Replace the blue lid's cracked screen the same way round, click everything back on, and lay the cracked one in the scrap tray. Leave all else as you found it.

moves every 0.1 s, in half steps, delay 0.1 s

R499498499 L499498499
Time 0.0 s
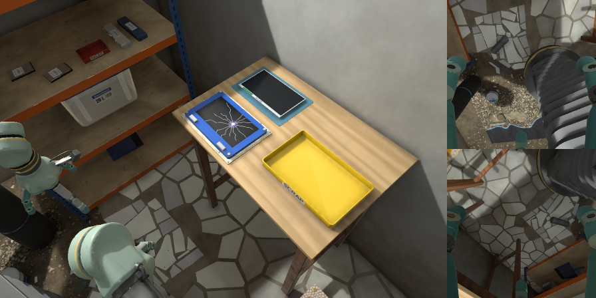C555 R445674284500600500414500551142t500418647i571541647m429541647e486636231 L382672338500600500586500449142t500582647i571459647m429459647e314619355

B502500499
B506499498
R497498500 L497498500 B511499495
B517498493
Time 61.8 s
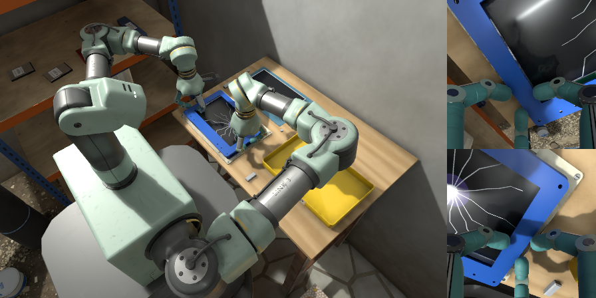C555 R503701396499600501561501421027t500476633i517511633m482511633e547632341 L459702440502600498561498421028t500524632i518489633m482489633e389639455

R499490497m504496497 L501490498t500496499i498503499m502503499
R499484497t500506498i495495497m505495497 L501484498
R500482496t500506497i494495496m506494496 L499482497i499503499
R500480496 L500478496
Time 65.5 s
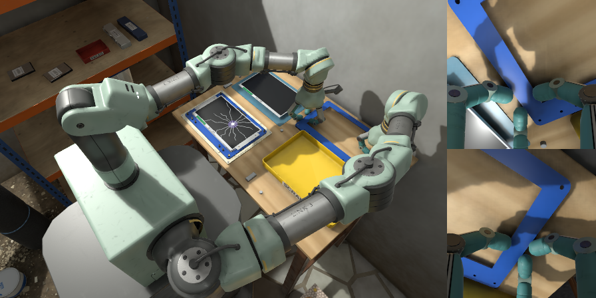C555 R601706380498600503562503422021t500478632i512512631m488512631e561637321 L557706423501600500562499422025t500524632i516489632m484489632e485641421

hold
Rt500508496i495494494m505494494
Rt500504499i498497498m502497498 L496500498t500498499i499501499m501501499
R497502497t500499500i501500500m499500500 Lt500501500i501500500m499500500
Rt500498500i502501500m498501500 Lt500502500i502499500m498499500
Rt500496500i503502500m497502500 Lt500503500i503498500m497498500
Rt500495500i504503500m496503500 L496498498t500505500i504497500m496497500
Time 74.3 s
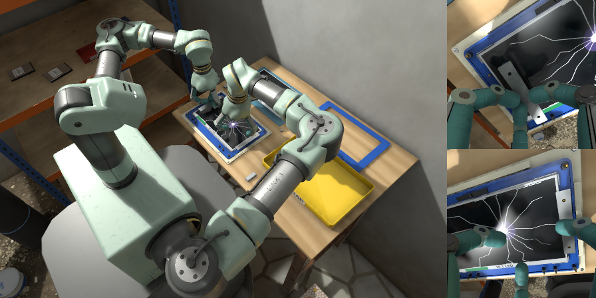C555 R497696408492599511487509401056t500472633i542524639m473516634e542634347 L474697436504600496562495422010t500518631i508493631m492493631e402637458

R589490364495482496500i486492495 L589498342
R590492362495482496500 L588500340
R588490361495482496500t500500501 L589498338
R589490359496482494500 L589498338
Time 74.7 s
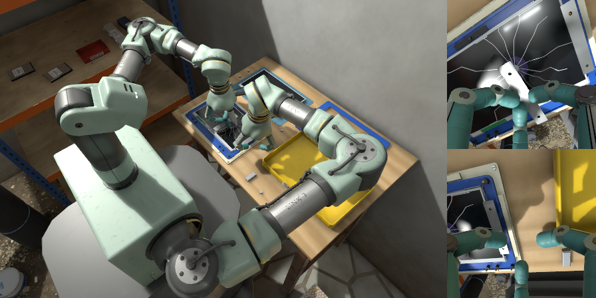C555 R511694387493599508497508400039t500473633i524514633m477514633e556630329 L488696412503600496562495422010t500518631i508493631m492493631e427638457

R588490361496482494500t500500499 L588502340
R588490361496480494500 L582518350
R586492367495482496500 L568536372
R580492375495482496500 L546554415
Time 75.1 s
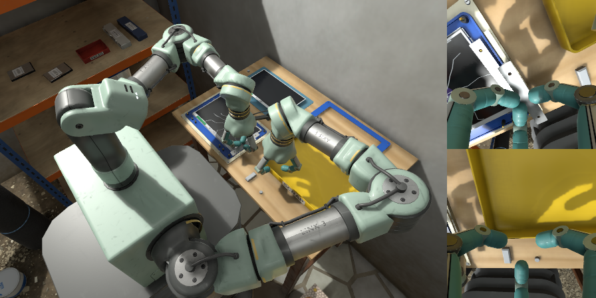C555 R526693365495600506507506400039t500473632i524514633m477514633e565627306 L502698388503600496562495422010t500518631i508493631m492493631e455640447

R565492395497486497500 L522558457
R542494431 L505542487
L498522499
hold
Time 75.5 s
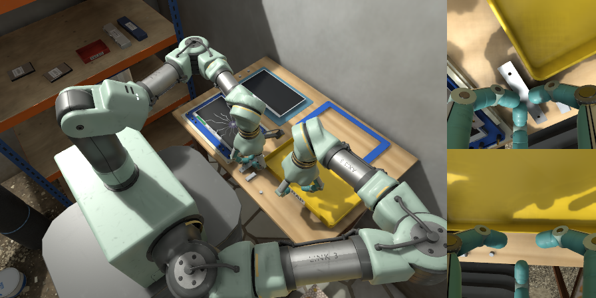C555 R536692350496600505515505401039t500473632i524514633m477514633e569625285 L507706380503600496562495422010t500518631i508493631m492493631e466646440

R499498497498500499500
hold
R498498499 Li500502499
Lt500499500i502501500m498501500
L499500502t500504501i508497501m492497501
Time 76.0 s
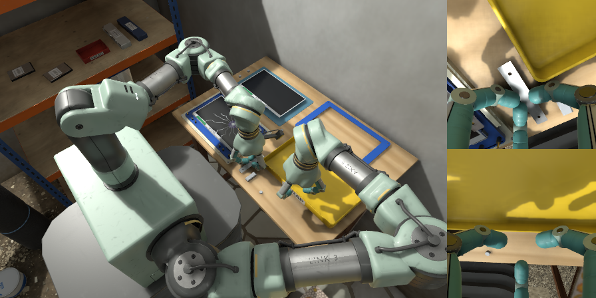C555 R536692349496600504515504401039t500473632i524514633m477514633e569625284 L506706380503600496562495422010t500518631i508494631m492493631e466647440

Lt500508501i514494502m486494502
Lt500509502i516493503m484493503
Lt500508502
hold
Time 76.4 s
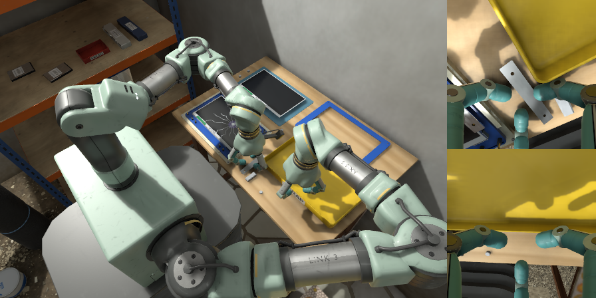C555 R536692349496600504515504401039t500473632i524514633m477514633e569625284 L507706380503600496562495422033t500526632i521488633m479488633e466647440

Lt500501500m499499500
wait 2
Lt500499500
L498482499500496500500
R497498501 L498462499498488499500
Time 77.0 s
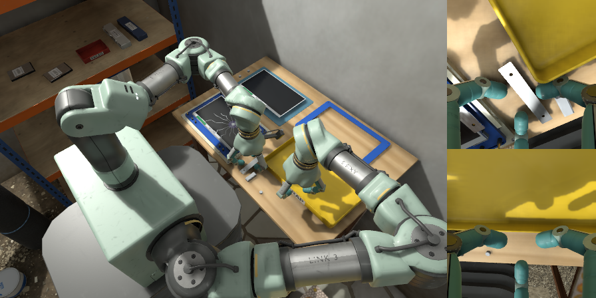C555 R536692349496600504515504401039t500473632i524514633m477514633e569625284 L507706380503600496562495422039t500527633i524486633m477486633e466647440

R484500524500494500500 L489444521496472500500
R464502554500486500500 L473438554491452501500
R441504590501474498500 L457450593489436500500
R425506618501468498500 L443468621487428501500
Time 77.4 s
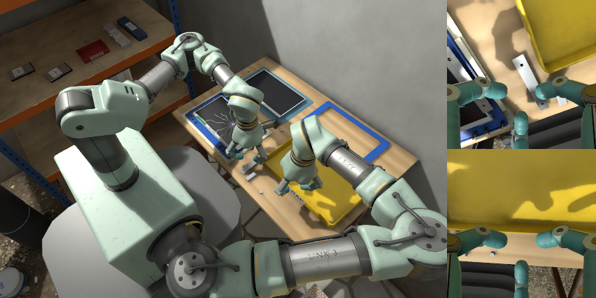C555 R534693353496600504519505402039t500473632i524514633m477514633e568625287 L505699384503600494574493433038t500527633i524486633m477486633e463644443

R414508633502464496500 L433486639487426501500
R411508636501462498500 L431494645487426501500e338528556
R410508638503462499500 L434498644488428502500e336524546
R411510636503462499500 L434502637488430502500
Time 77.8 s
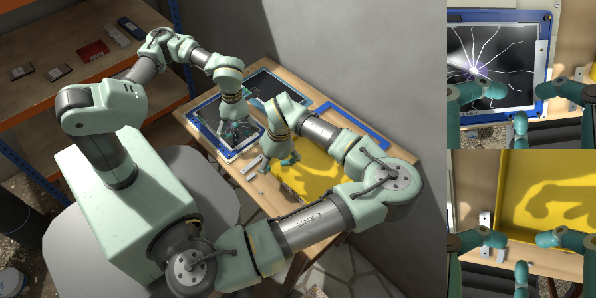C555 R521694373497600503537504407039t500473632i524514633m477514633e564625311 L496696405507599488594490468038t500527633i524486633m477486633e440645454

R416518630503462497500 L449514607491442501500
R422530619503462497500 L469528565493458501500
R442540588503468499500 L487530527497476501500
R466550551503476499500
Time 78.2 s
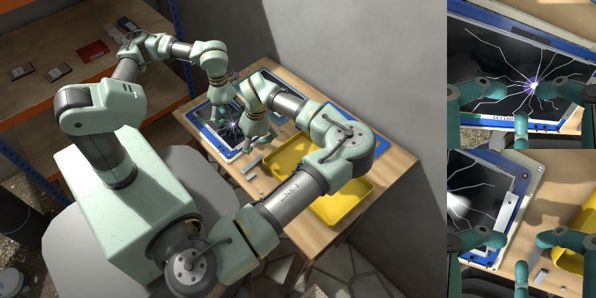C555 R508698394497600503556504417039t500473632i524514633m477514633e552626334 L488699421510598485599489498038t500527633i524486633m477486633e419649458

R488542519
R497526501
hold
hold
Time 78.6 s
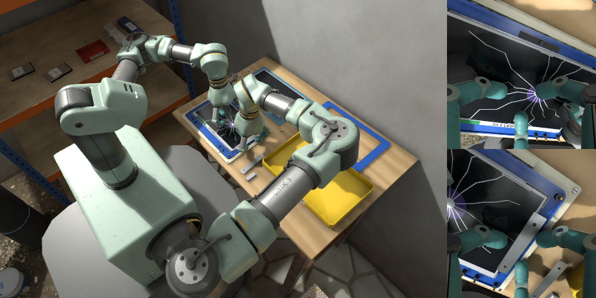C555 R506704399497600504562505422038t500473632i524514633m477514633e547631340 L488701422510598486599490501038t500527633i524486633m477486633e418650457

Rt500500501
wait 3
Rt500499502 L500496496
hold
L499496493
L500496496
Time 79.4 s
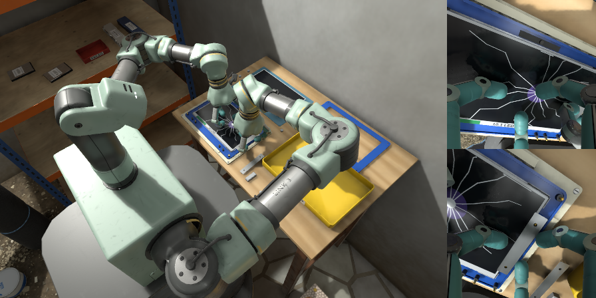C555 R505704399497600504562505422038t500474632i524514633m477514633e548631340 L488701422510598486599490501038t500527633i524486633m477486633e418650457

hold
hold
Rt500505501i495497500m505497500 Lt500495500i495503500m505503500
Rt500511501i489494500m511494500
Li495503500
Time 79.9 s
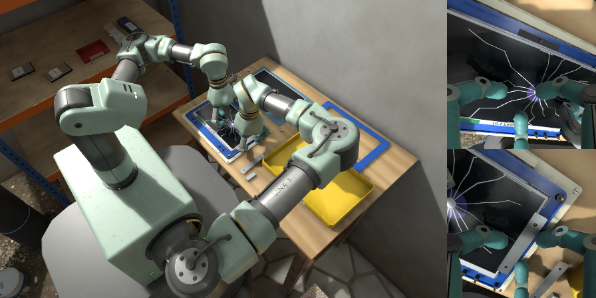C555 R505704399497600504562505422036t500474632i523513633m477513633e548631340 L488701422510598486599490501037t500526633i523487633m477487633e418650457

Rt500499500i498499499m502498499 Lt500497500i497502500m503502500
Rt500503497i491494494m509494494 Lt500499498i495503497m504503497
Rt500511492i483489486m517489486 Lt500501500i499501500m501501500
Rt500518488i477486478m523486478 Lt500498498i495503497m505503497
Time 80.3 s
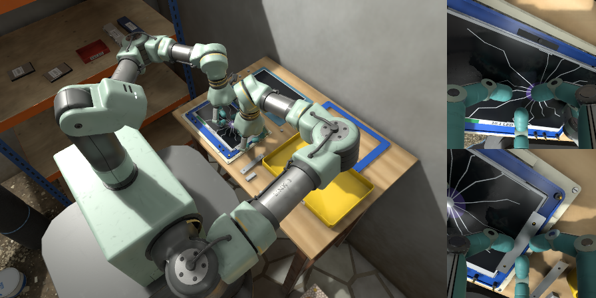C555 R506704398497600504562505422020t500482631i515509632m485509632e548631340 L488701421510598486599490501025t500521632i518490633m482490633e418650457

Ri480487482m520487482 Lt500492496i489506493m511506493
Rt500517489i481487482m519487482 L500500496t500498501i501499501m499499501
Rt500514492i483488486m516488486 L500510496t500501502
Rt500512493i487490488m514490488 L502522494500498500500i507496504
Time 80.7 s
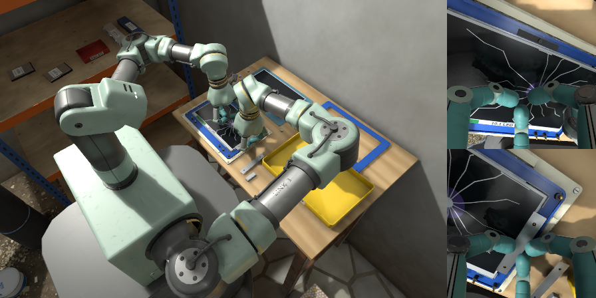C555 R505704399497600504562505422012t500484631i510508630m490508630e548631340 L488701422510598486599490501011t500516630i510494628m490494628e418650457

Rt500509494i490492491m510491491 L502530494
Rt500507496i493494494m507493494 L502532494
Rt500504498i496496497m504495497 L503536493
Rt500501499i500498499m500497499 L503542493500500500500i504498504
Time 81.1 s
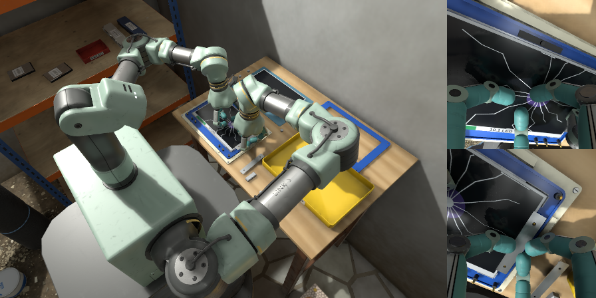C555 R505704399497600504562505422011t500484631i510508631m491508631e548631340 L488703421511598486599489502021t500520632i514491629m483490632e418652457

R499496497 Li505497506
R498494499m500498499 L500540494
R498490499 Lt500500501i505497506m499501502
R498484499 Lt500496499i501500502m504503499
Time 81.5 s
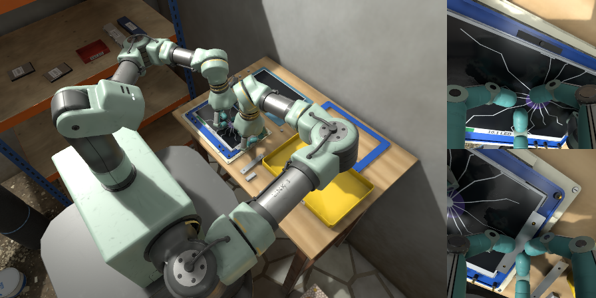C555 R506704398498600504562505422011t500483631i510507631m491507631e547631341 L489704421511599489599489502020t500519631i513492627m484489630e419652457

R498480499 Lt500493498i496502500m508506497
R498476499 Lt500493497i495503499m509506496
R500482500 Lt500496499i497502502m506504498
R502484501 Lt500501501i501499505m501501501
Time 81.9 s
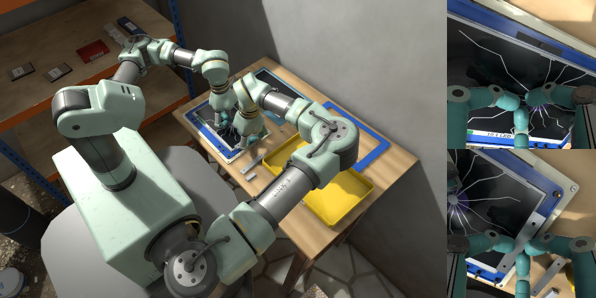C555 R505702398497600504562505422011t500483631i510507631m491508631e547630340 L489705421510599490599490502007t500513628i508495623m490494627e420652457

Lt500504503i506496508m497498503
R501492498 Lt500505504i508495509m496497504
Lt500505504i509494510m495496505
Lt500505504m495496505
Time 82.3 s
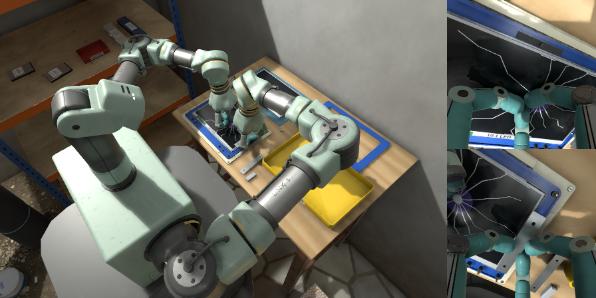C555 R505700398497600504562505422011t500483631i510507631m491508631e547629340 L489705421511599489599489502004t500513627i506497622m491495626e420652457

Lt500505504i509494510m495496505
Lm495497505
Lt500504504i509494509m495497505
Lt500504504m495497505
R501500503 Li510494509
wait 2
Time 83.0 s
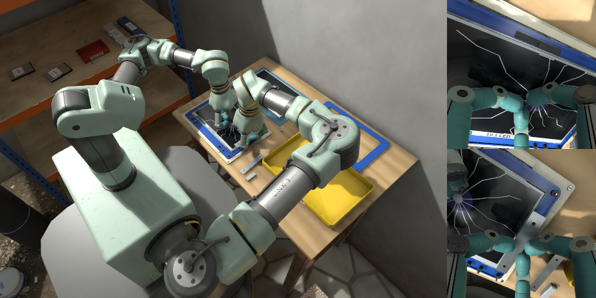C555 R505700398497600504562505422011t500483631i510507631m491508631e547629340 L489705421511599489599489502008t500515628i507497623m489493627e420652457

Lm495497505
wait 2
R524484490 L497498497496504498500t500506505i511493510m493496506
R553472481 L499464497500510496500t500517513i524485520m480489516
R594470466 L501436498500518494500t500545521i549471526m456475522
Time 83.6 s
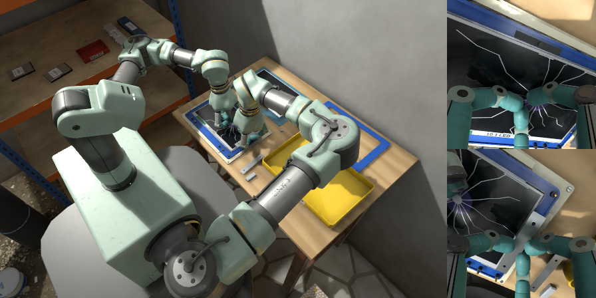C555 R507699398497600504562505422011t500483631i510507631m491508631e547629340 L489704421511599489599489501011t500517630i508496626m487492629e420652457

R626478453 L502418501500524489500t500559514i555468518m449471516
R645490443 L516422509498530488500t500544505i552470507m455474504
R653496440 L535438521497534486500t500526497i546473491
R655498441 L559456535497534486500i516490495m490494497
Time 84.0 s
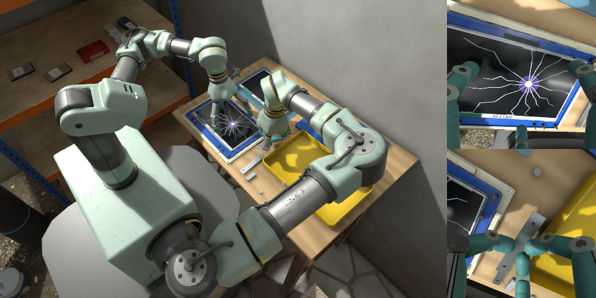C555 R526696392497600504562505422011t500483631i510507631m491508631e555625328 L490693422514598487598485488134t500575648i565463649m434462648e419646458

R657498440 L573474543499534487500i502499499
R657498440 L581488549501532487500i494504503
R657498440 L584494552501532487500i495503502
R655498439 L584498552501532487500i497502501m501500500
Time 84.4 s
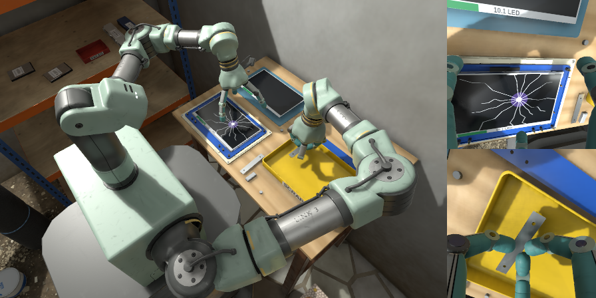C555 R550696383497600504562505422011t500483631i510507631m491508631e563625314 L502689429518597484593478471142t500582646i573458646m429459646e423644457

R655498441 L584498552501532487500
R655498441 L584498552501532487500
R655498441 L584498552502532486500
R656498442 L584498552501532487500
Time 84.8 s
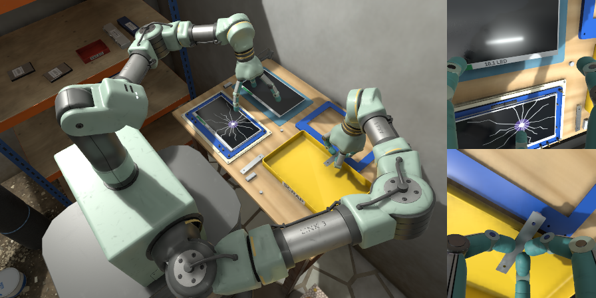C555 R574696374497600504562505422011t500483631i510507631m491508631e566625303 L515689437521596480585472455142t500582646i570459647m430459647e432643456

R652502442 L584498552502532486500
R640516445 L584498552501532487500
R617536453 L579502550501532487500
R578552468 L560516538501528487500
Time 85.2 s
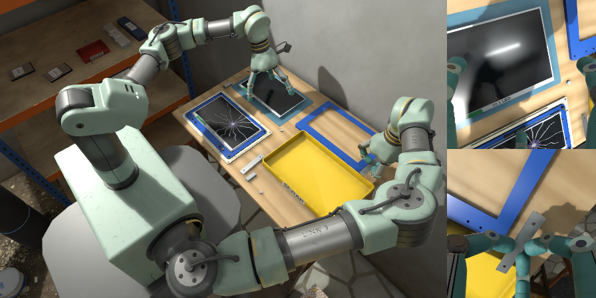C555 R598698366497600504562505422011t500483631i510507631m491508631e567628301 L529689446524594476574466442142t500582646i570459647m430459647e443642453

R540556482 L539528525500524489500
R512542492 L516526513501516492500
L504516506
hold
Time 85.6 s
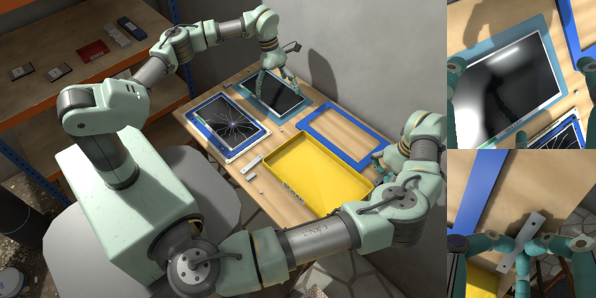C555 R606706363497600504562505422011t500483631i510507631m491508631e567634303 L536693450525593473564463433142t500582646i570459647m430459647e452643449

Rt500502500
L499498497
hold
R498500499t500501500i501499500m499499500
Rt500496501i506502501m493501501
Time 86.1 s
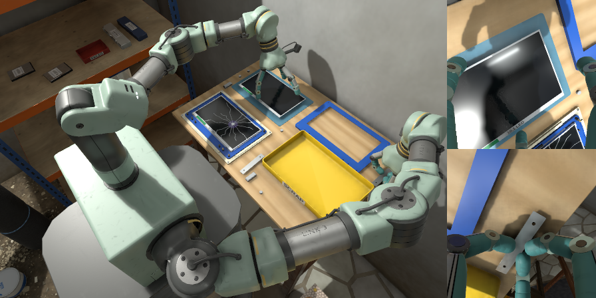C555 R606706363497600504562505422011t500483631i510508631m491508631e567634303 L536694450525593473563463432142t500582646i570459647m430459647e452643449

R500500500t500491501i512505502m488505502
Rt500490501i513506502m486506502
Rt500490502i512505502m488506502
Rt500493502i505503501m494503501
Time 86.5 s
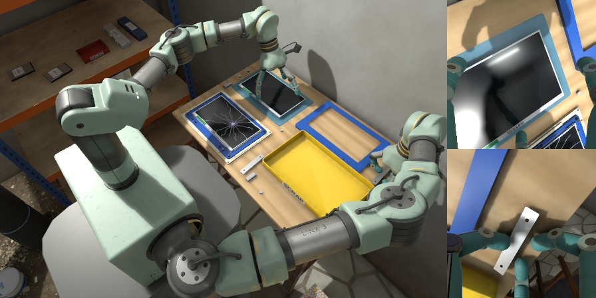C555 R606707363497600504562505422032t500475632i520512632m480512632e567635303 L536694450525593473563463432142t500582646i570459647m430459647e452643449

R496496498
Rt500500501
Rt500502499
Rt500503499
R497480497
